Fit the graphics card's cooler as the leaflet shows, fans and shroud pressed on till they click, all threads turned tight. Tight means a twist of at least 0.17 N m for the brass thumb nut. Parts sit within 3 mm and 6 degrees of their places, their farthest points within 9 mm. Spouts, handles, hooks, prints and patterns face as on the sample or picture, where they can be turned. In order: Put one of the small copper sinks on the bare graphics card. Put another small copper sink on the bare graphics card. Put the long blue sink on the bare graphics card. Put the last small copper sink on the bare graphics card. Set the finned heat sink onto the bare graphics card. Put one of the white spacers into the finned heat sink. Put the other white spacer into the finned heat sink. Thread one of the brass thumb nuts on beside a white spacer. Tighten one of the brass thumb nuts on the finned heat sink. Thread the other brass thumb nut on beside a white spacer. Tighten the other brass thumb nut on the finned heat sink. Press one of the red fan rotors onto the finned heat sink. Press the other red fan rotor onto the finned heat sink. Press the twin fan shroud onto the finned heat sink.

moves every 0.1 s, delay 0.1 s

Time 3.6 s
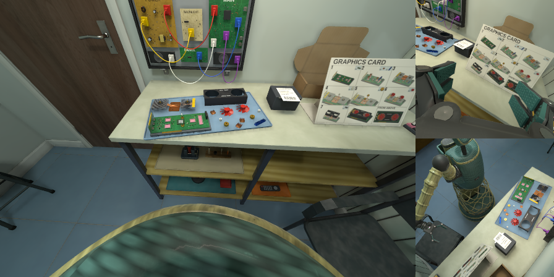C548 R679553324478544587597501525112e592460275

hold
R499498500
R499494500e500495500
R500489500e501489500
R500484500e501483500
R499480500e500480500
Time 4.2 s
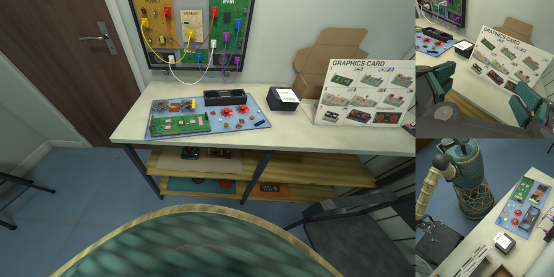C548 R679552324478544587597501525112e592459275

R499475500e498478499
R499474500e497478499
R499477500e499479500
R500478500e500479500
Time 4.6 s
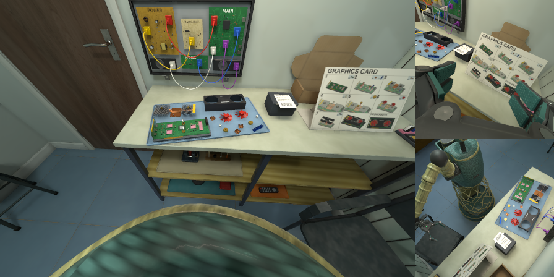C548 R678551324478544587597501525112e591459275

R500480500e501480500
R500479500e500480500
R499479500e500480500
R499480500e500480500
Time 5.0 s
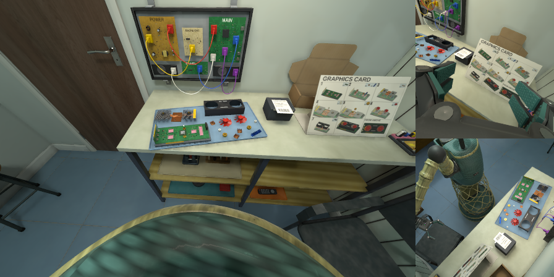C548 R679551325478544587597501525112e591459275

R499479500e500480500
R500480500e501480500
R500480500e501480500
R500479500e500480500
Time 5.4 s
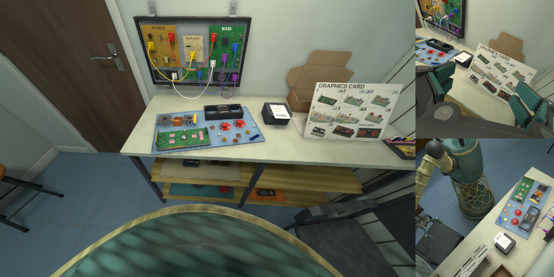C548 R679551324478544587597501525112e591459275

R499481500e500480500
R499480500e500480500
R499480500e500480500
R500479500e500480500
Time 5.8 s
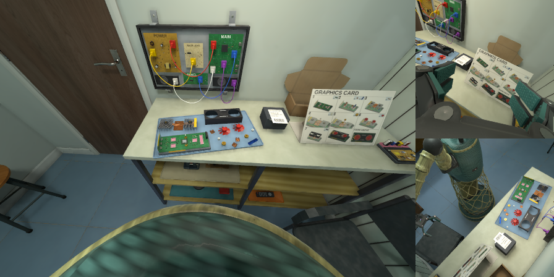C548 R679551324478544587597501525112e591459275

R500479500e500480500
R499481500e500480500
R499482500e501480500
R499486500e503482501
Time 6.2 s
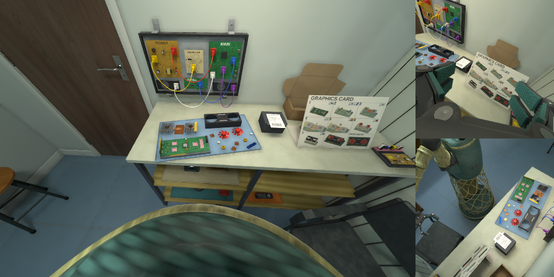C548 R678551325478544587597501525112e591459275

R500491500e503487502
R500496500
hold
hold
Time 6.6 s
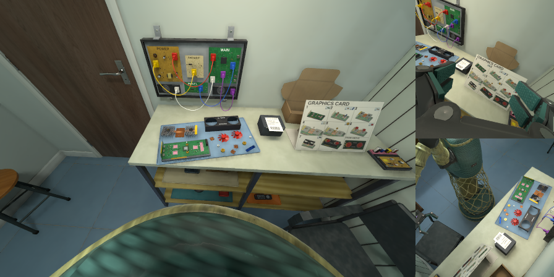C548 R679553324478544587597501525112e592460275

hold
hold
hold
R499501501
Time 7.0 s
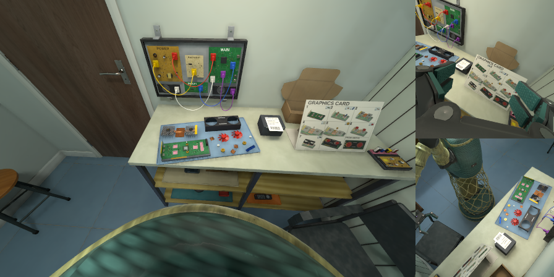C548 R679553324478544587597501525112e592460275

R497504503499500501500
R494509507497500502500e500500501
R490515511496500502500e500500500
R487520513495500503500e500501501
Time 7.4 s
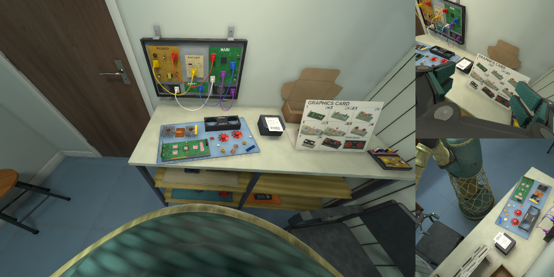C548 R676557327477547585597504525112e592461276

R485525516493500504500e500502502
R481529519492501504500e500502503
R477533521491501504500e499501504
R472536523489500504500e499502505
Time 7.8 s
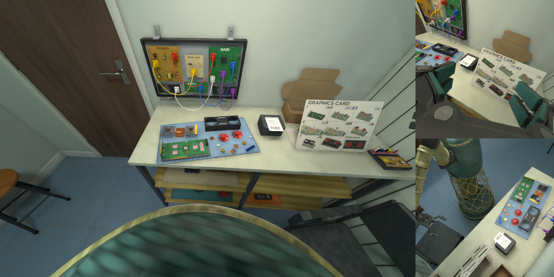C548 R668570336474554580597513523112e592461277

R467539523488499504500e499503505
R463540523488499504500e499503506
R459541523487500503500e498502506
R455542523486500502500e498502505
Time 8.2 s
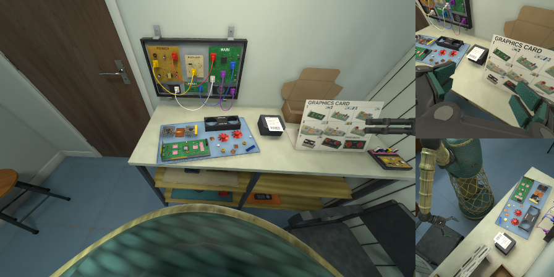C548 R653588346470566569595523520112e592463280

R451541521486499501500e498503506
R448540520487498500500e497503506
R445538518488498498500e497502506
R443535516489498497500e497502505
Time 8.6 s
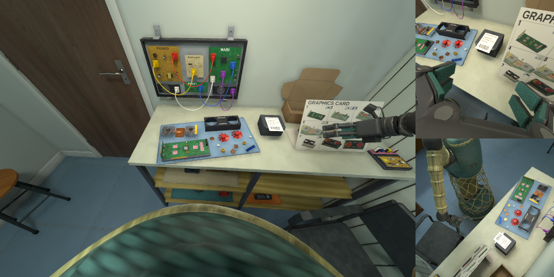C548 R630606355469578554595526517112e591464282

R441530514489498496500e497502505
R440527512491498495500e497502505
R439523512493497494500e498502505
R440519510494497494500e498502505
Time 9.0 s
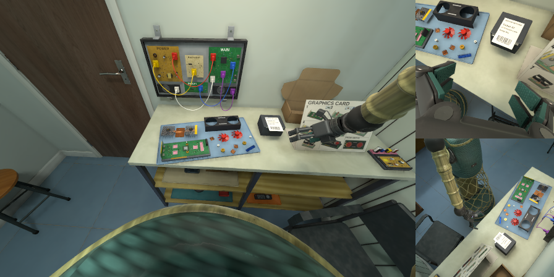C548 R604619362474587541596521517112e590465285

R440515509496497493500e498502504
R441510508499497493500e498502504
R441505507501497493500e498502503
R443500507502498494500e500501502
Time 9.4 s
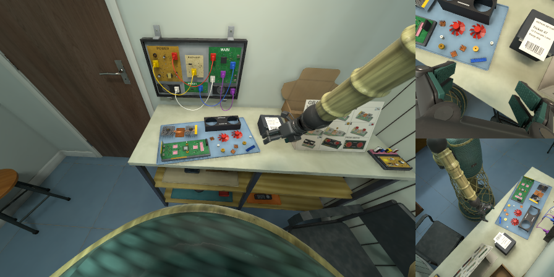C548 R578624366482591538597511520112e588466287

R445497505504498495500
R446494503505498496500
R447492500506498497500
R449490498506498498500e502502502
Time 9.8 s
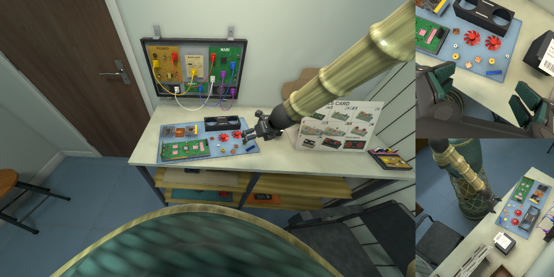C548 R554622367488589543597502523112e588466288

R453490495506498499500e497501502
R454490493505499500500e500502503
R458490492505499501500e503502503
R464490491505499502500e503502502
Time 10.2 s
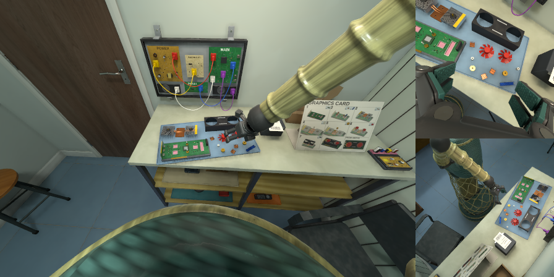C548 R534617365489586550597498524112e585466289

R468491491504499502500
R473492491504499502500
R477492492503499502500
R483494494502499502500
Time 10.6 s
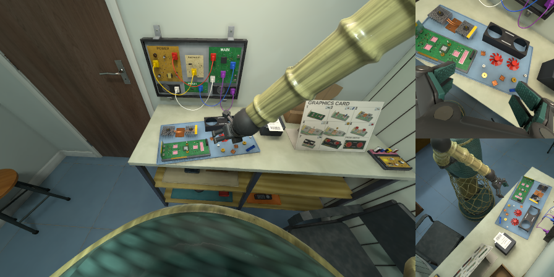C548 R522614361486582555597499525112e585467290

R488495496502500501500
R492497497
hold
R499500499
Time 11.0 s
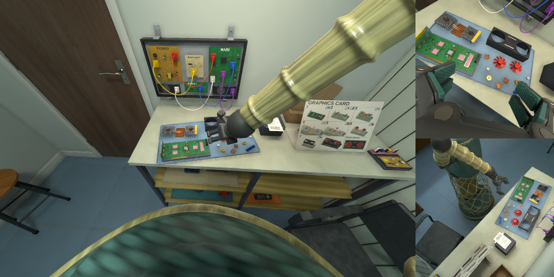C548 R518612360486581557597500525112e584467290

hold
R500500500
hold
R500493501
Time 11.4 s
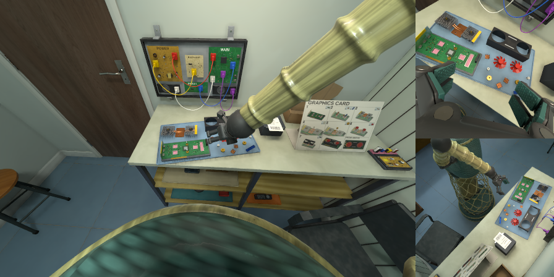C548 R518612360485581557597500525112e584467290

R502484503500500500485
R510481510501502500500
R520483521501506500467
R528490531500509500500
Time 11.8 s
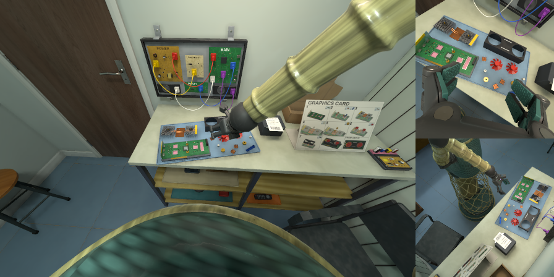C548 R523605365488581558598500521078e582462283

R533496537500511500482
R534500537501512500500
R534502537501512500482
R531513532501510500500
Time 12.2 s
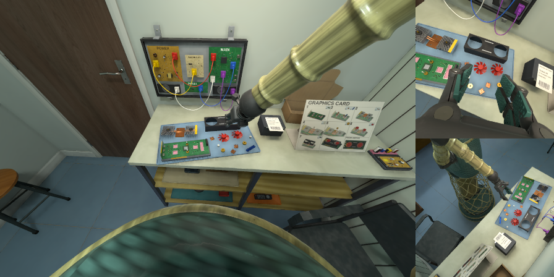C548 R538604380497580559600501505049e578462285

R524527526500508499500
R516539517500505499500
R506547507
R501548501
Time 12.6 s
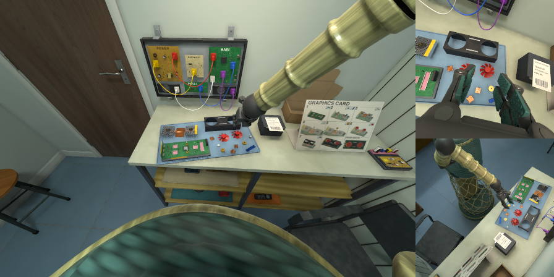C548 R545620388502581559600500497049e587475300

R500546499
R499540499
R499534499
R499526499
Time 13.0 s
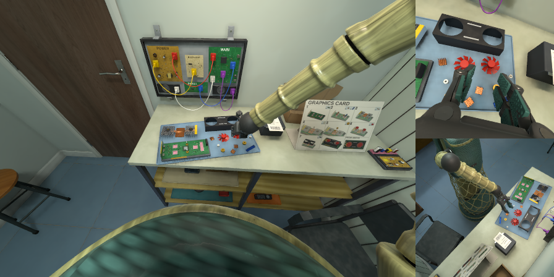C548 R545638388502580560600500497050e595491313

R499520499
R500515499
R500510500
R500506500
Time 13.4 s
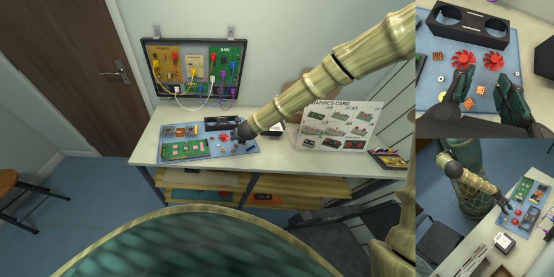C548 R545645388502580560600500497050e598497317

R499503500
hold
hold
R501509500500500500493
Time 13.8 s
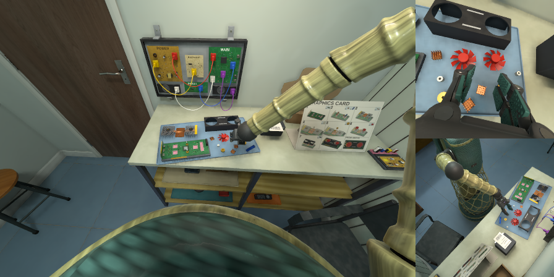C548 R545646388502580560600500497050e598498318

R502517500500500500488
R502520501
R501517501
R500515499
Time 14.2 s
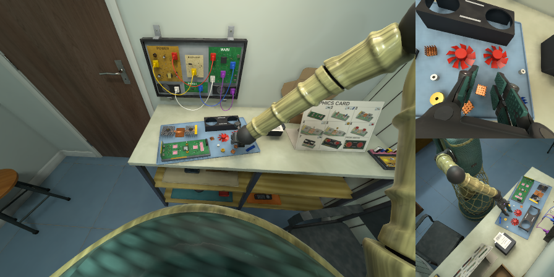C548 R545653388502580560600500497038e600505322

R500512499
R500507500
hold
hold
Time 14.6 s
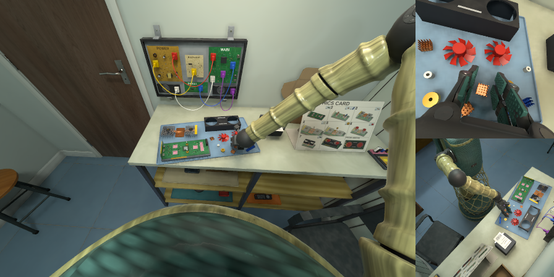C548 R546657388502580560600500497038e601509323

R499499499500500500482
hold
R500500500
hold
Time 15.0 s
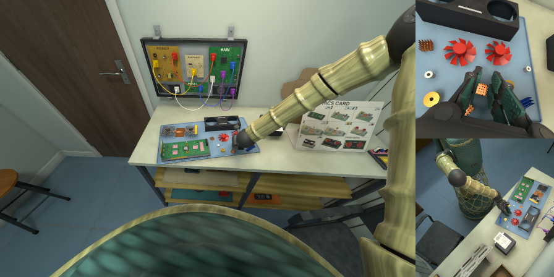C548 R546657388502580560600500497022e601509323

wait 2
R500490500
R497478500e498482490
R487468499e488473487
R475466498e474469489
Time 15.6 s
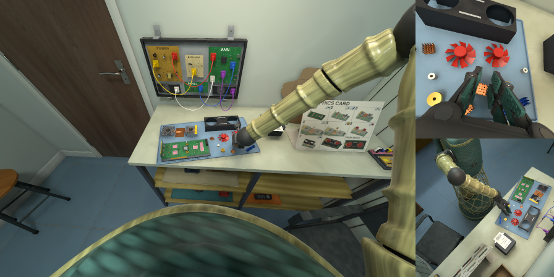C548 R545651388502580560600500497022e598502320

R461474498500497500500e466476495
R450485497500495500500e463486502
R446494497500495500500
R446498497500495500500
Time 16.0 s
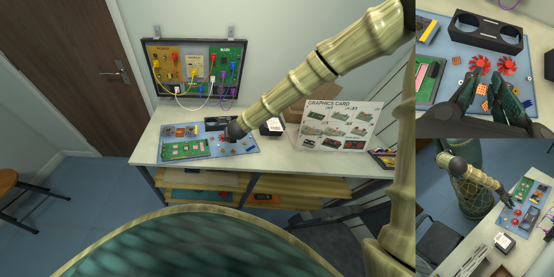C548 R527641387499580560600500502022e582494320

R446500496500495500500
R446500496500496500500
R446500497500495500500e463505508
R449502497500495500500e468507508
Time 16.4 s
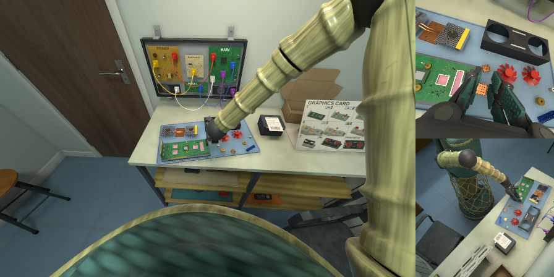C548 R503641386495580559600500508022e564495324

R457506497500496501500e471509507
R464509497501497501500e475511508
R475512498e482513509
R484514499500499500500e489514509
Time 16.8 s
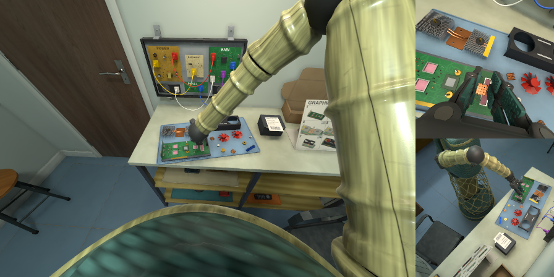C548 R485644385492580560599500514022e552499327

R493513499e496513508
R498510499e500510506
R500506500e501506504
R500504500e501505503
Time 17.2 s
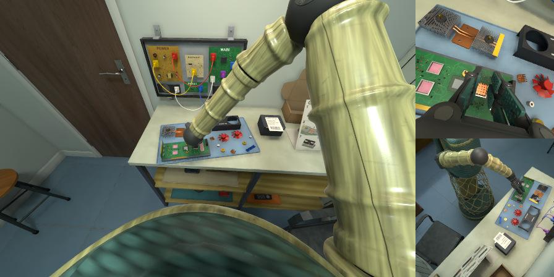C548 R482649384492580559599500514022e551504330

Re500501501
hold
hold
hold
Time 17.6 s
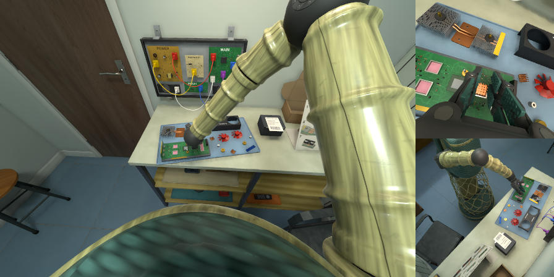C548 R482650385492580559599500514022e551504330

R501503499
R503506499500501500500
R502506499
R501504500
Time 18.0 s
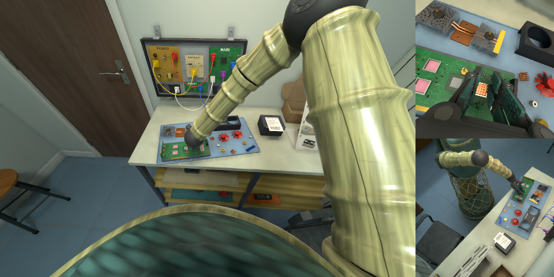C548 R483652384492580559599500513022e551506331

R500503500e507507504
R500502500e511509505
hold
hold
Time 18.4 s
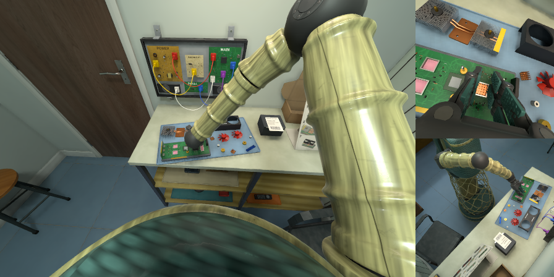C548 R483653384492580559599500513022e554508332

hold
R500500500500500500505
R500500500
hold
